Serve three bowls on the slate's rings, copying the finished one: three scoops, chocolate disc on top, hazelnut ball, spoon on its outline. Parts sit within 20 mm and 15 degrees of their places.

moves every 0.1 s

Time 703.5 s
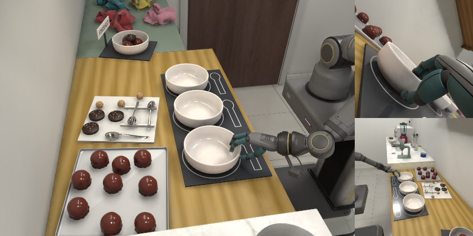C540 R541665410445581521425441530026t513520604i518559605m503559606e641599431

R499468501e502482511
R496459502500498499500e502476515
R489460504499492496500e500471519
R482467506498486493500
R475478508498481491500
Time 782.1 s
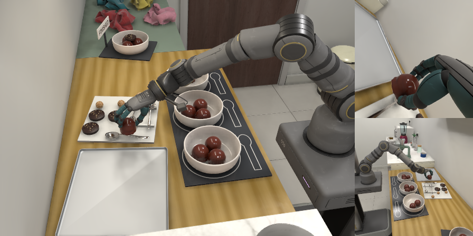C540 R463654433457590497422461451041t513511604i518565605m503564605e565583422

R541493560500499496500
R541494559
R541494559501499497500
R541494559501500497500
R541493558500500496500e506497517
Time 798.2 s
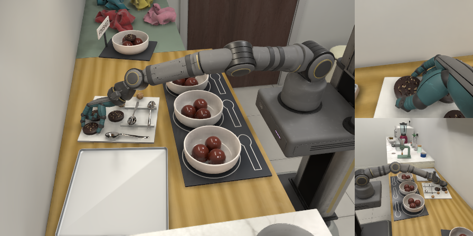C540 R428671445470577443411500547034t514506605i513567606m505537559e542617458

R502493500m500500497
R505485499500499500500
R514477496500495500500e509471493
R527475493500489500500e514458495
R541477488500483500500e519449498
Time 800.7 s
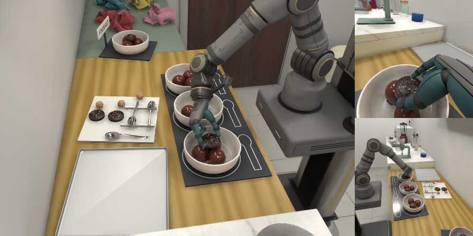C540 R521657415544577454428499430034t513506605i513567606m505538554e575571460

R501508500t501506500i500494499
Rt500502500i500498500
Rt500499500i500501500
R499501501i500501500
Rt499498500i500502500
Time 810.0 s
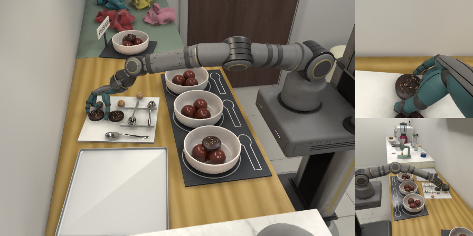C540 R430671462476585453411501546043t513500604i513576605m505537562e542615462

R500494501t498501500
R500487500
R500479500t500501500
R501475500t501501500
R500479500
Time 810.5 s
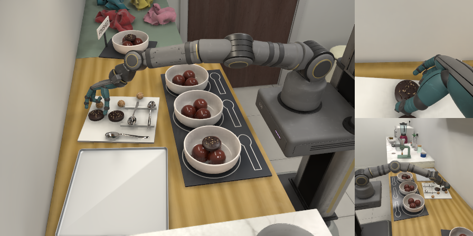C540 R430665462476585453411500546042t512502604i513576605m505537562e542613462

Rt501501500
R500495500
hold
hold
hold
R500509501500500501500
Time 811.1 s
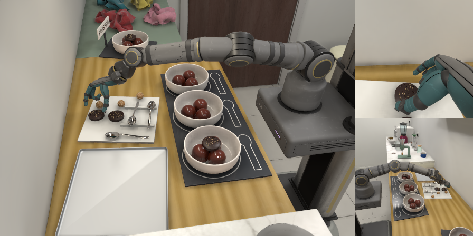C540 R430663462476585453411500546042t512502604i513576605m505537562e543612462

R499519502
R499524502
R499522501
R500514501
R500507500
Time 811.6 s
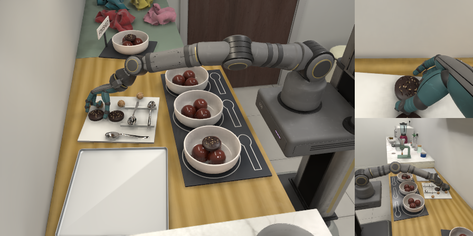C540 R430670462475585453411500546042t512502604i513576605m505537562e542615462

hold
Rt500503500i500497500
Rt500505500i500494500
R500501500
Rt500505500i500495500
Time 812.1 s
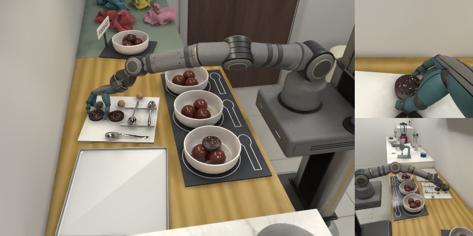C540 R430671462475585453411500546037t513504604i513571605m505537562e542615463

Rt500505500i500495500
Rt500505500i500495500
Rt499505500i500495500
Rt499503500i500497500
Rt499507500i500493500m500500497
hold
Rt500508500i501492499
Rm500500497
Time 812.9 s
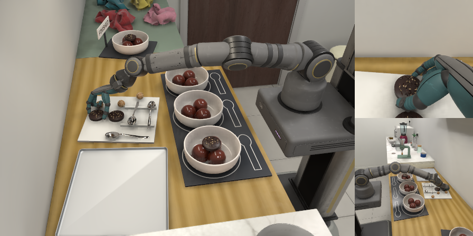C540 R430671462475585453411500546033t513507604i513568605m505537560e542615463

hold
hold
Rt499508500i500493500m500500497
hold
hold
R501493500
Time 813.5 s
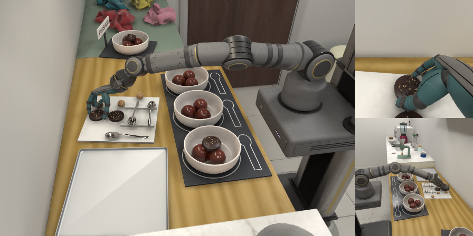C540 R430671462475585453411500546033t514507605i513568605m505537555e542615463

R503485500
R513477501501496500500
R526474501501490500500
R541476502500485500500e521446501
R552480501500480500500
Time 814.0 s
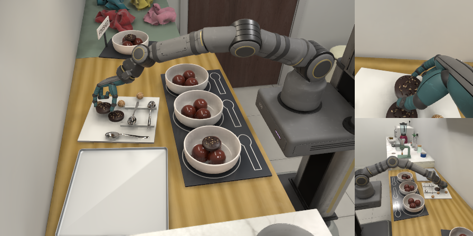C540 R439662462480585451407499537033t513507604i513568605m505537555e546603462

R559484500500478500500
R562487499500476500500
R563489499500476499500
R563490500500476499500
R563490501500476499500
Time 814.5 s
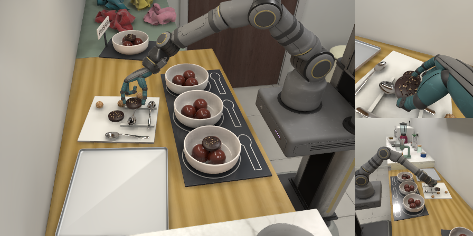C540 R465658462497585448400499505033t513507604i513568605m505537555e557583467

R563490500500476499500e527474509
R563491501500476499500t501508500m500501499e526477508
R563491501500476499500e526479508
R563491501499476499500e526481509
R563492501499477499500e526483508
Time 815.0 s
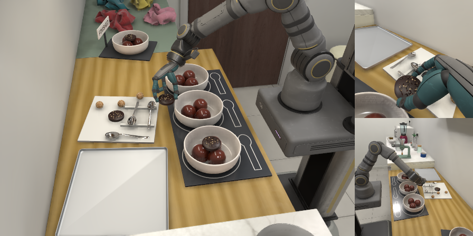C540 R491654461514585450404499472033t513507605i513568605m505538554e569573471

R561495501500478499500
R557499500500479499500
R548505501500482499500
R538511501500486499500
R524515501
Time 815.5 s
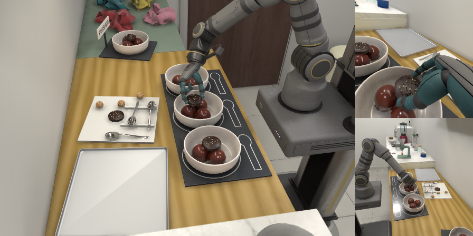C540 R511655461526585455414499450033t513507605i513568605m505538554e577569473

R512515501500496499500
R504512501
Rt501506500i500494500
R500504500t500502500i500498500
Rt500499500i500501500
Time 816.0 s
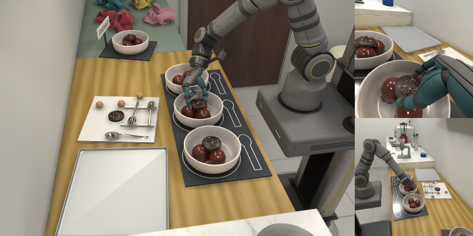C540 R515659461528585456415500447034t513507605i513569606m505538554e575569473

R500501500i500501500
Rt499498500i500502500
Rt500497500i500502500
Rt500496500i500503500
Rt500498500i500504500m500499502
Rt499500500m500499504
Rt500501500m500500505
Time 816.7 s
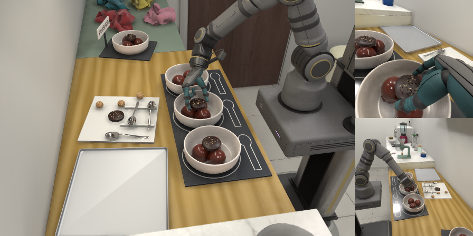C540 R515659461528585456415500447040t513503605i513574606m505537557e575569473

Rm500500505
Rm500500504
hold
Rm500500502
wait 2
R500493500
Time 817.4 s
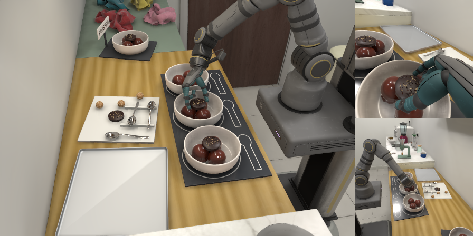C540 R515659461528585456415500447039t513504605i513575606m505537562e575569473

R498485500
R489477500502501501500
R478476500504503503500t500499500i500502500
R462482499508507505500
R450492499511510506500
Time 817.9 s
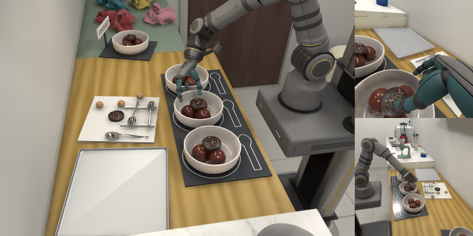C540 R506652461523588460413500450041t513503605i512576606m505537562e578568473

R442501498513512507500t500499500
R438507498514512508500
R437511497515513508500
R437514497516513507500
R436515497516513507500e469526476
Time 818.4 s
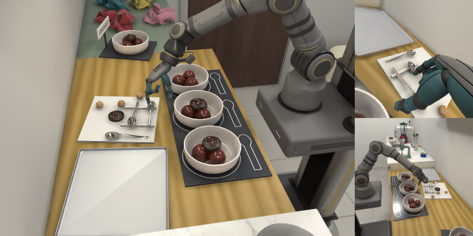C540 R481655461509597476406501466042t513502605i512576606m505537562e569574468

R436515498516513506500
R438515497516513506500
R441514497516512505500
R450512498513510504500
R461510498511508503500
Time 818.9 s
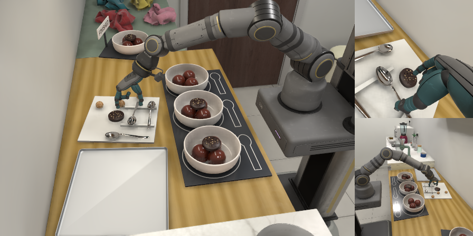C540 R457661461501600496402501482042t513502605i512576606m505537562e556588458

R476506499
R488503499
hold
hold
hold
R494505500
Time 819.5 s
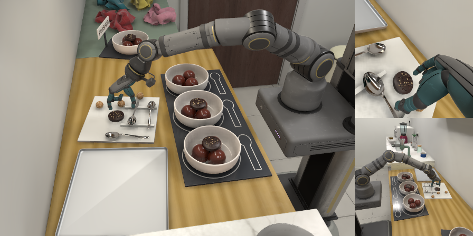C540 R452662461500600500401500485042t513502605i512576606m505537562e552594455

R488510499
R484517499
R484520499
R489519500
R493515500499501501500
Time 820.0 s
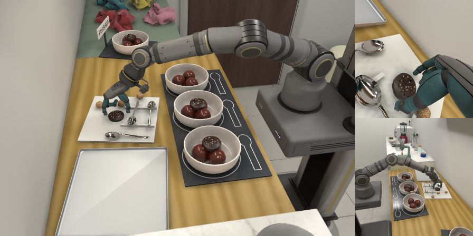C540 R448668460500600501401500485042t513502605i512576606m505537562e548602457

R497509500
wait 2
Rt500502500i500499500
Rt500504500i500496500
R500501500
Rt500504500i500496500
Rt500504500i500496500
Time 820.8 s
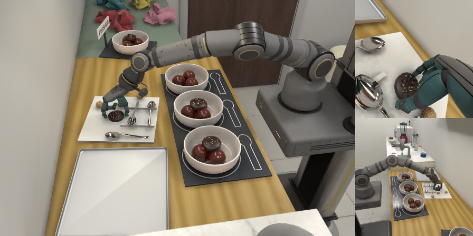C540 R446671460499600500401499486038t513504605i512573606m505537562e547603457

hold
R500501501t500504500i500496500
Rt500504500i500496500
Rt500504500i500496500
Rt500504500i500495500
Rt500502500i501498500
Rt500506500i501494500m500500498
Rt500507500m500500497
Ri501493500
Rt500507500m500500497
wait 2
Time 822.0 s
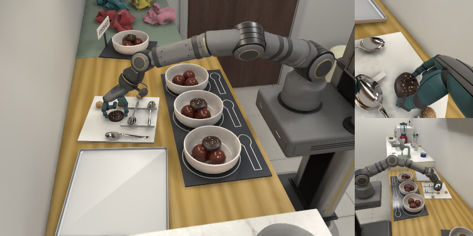C540 R446671460499600500401499486033t513507605i513569606m505537558e547603457

Rm500500497
hold
hold
R501494501m500500498
R503486502501499500500
R511477509501496500500
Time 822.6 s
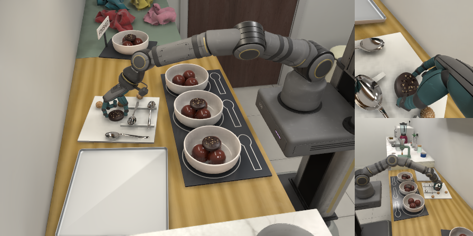C540 R447669460499600500401499486033t513508605i513569606m505537555e547602457

R521474517500493500500
R534475527500490500500e521459513
R543479534500487500500e525456519
R550483538500485500500e528457524
R552486540500484499500
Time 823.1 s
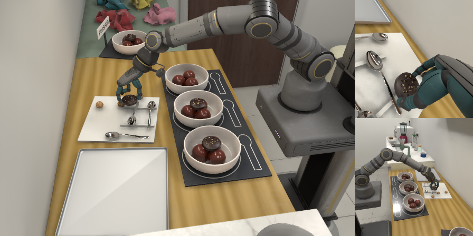C540 R460660471499600500404499472033t513508605i513569606m505537554e556586463

R553488541500484499500
R553489541500484499500
R553489541500484500500
R553489541500483499500t501507499
R553490542500483499500
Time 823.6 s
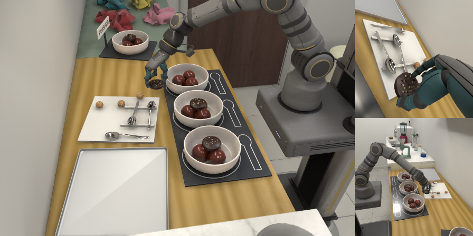C540 R482655487499600500413499451032t513508605i513569606m505537554e568574473

R553491542500484499500
R551494541500485499500
R548497539500486499500
R541504533500488499500
R532511526500491499500
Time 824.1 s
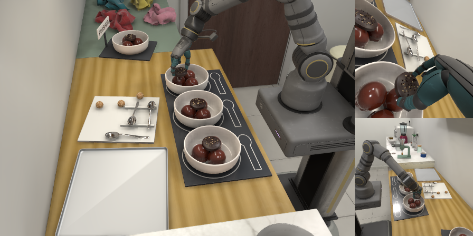C540 R502653503499600500425499434032t513508604i513569606m505537554e575570480

R520515516
R510516508500497500500
R503512503
Rt501505500i500495499
R500503501t500502500i500498500
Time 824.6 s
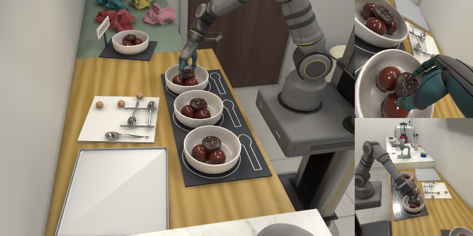C540 R508659507499600500428499430032t513508604i513569606m505537554e574571483

Rt500499500i500501500e496502497
R500501500t500499500i500501500
Rt500498500i500502500
Rt500497500i500502500
Rt500496500i500503500
Rt500497500m500500501
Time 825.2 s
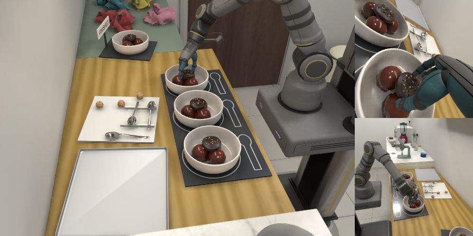C540 R508659507499600500428499430038t513504604i513573606m505537554e573571482

Rm500499504
Ri500501500m500499506
Rt499500500m500500505
Rm500500504
hold
Rt500501500m500500502
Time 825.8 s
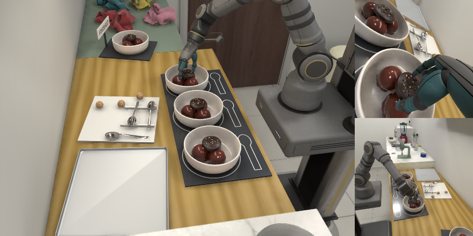C540 R508659507499600500428499430039t513503604i513574606m505536562e573571482

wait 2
R499492500
R496485498
R485481492
R473482485t500504501i500498500
R458488478t500509501i500492500
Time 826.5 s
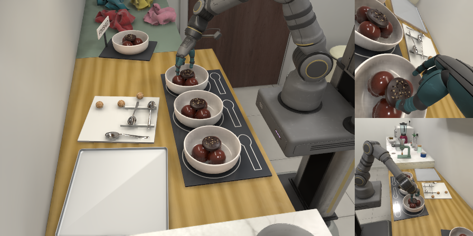C540 R505655506499600500428499430039t513504604i513574606m505536562e573571481

R448495473t500512500i500489500
R442501469i500490500
R441506468i500495500
R443512469t500501500i500498500
R447517471i500497499
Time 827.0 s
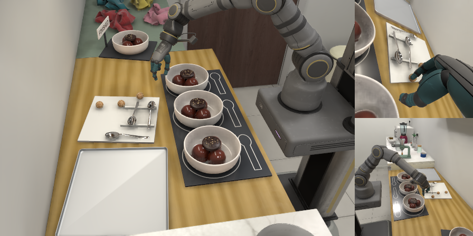C540 R481654494500600500429500430021t513516604i513563606m505536562e561579478

R460522479t500504500i500493499m500500498
R475524487t500501500i500498500m500501500
R489519494i500502500m500500501
hold
hold
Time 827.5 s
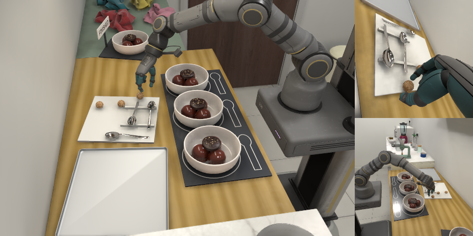C540 R471662488499600500428500430019t513517605i513561605m505536562e554587478

hold
hold
hold
R493502500500500499500
R487506499
R483511498
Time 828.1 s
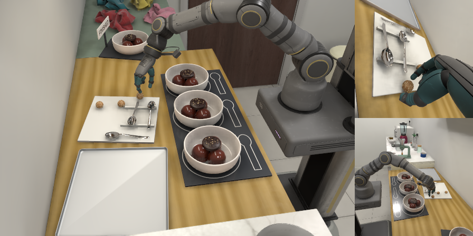C540 R469663488500600500429500430020t513517605i513562605m505536563e552589478

R483515497
R488515498499500500500
R493513499
R498508500
hold
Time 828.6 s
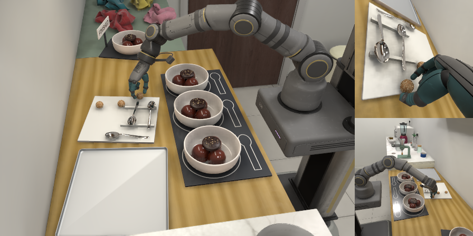C540 R464669487500600500429500430020t513517605i513562605m505536563e549595479

hold
Rt500503500i500499500
R500500500t500505500i500496500
R500501500t500505500
Rt500505500i500496500
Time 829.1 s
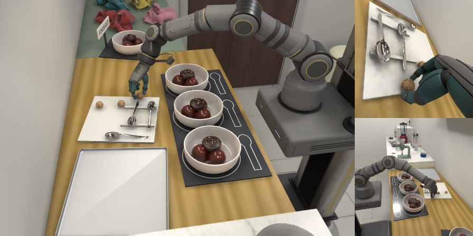C540 R464669487500600499429500430014t513521605i513559605m505536563e548595479

Rt500504500i500496500
Rt500504500
Rt500502500i500496500
Rt500503499i500498499m500500499
Rt500505499i500496499m500500497
hold
Rt500506498i500495499m500500497
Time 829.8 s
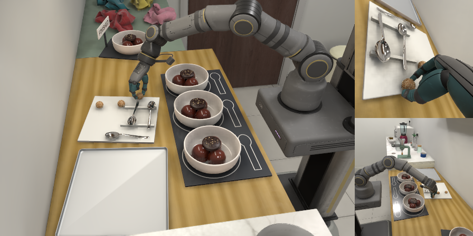C540 R465669487500600499429500430010t513524605i513557605m505536560e548595479

Rm500500497
hold
Rt500505499m500500498
hold
hold
